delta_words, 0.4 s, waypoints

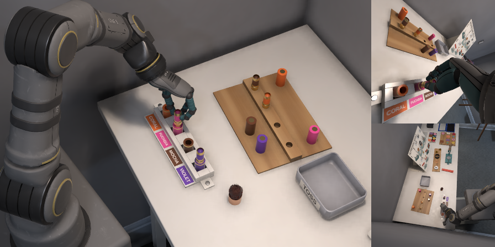R -9 1031 804, 0 99 -13, 93 -5 -37, 6, tips 12 29 104, 19 44 105, 5 51 105. Base. Camera 1107, 1 80 60, 100 -1 0

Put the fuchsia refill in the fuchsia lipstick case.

R down 7 near 1 close 6t499507498i500500500m500494497 B500500500
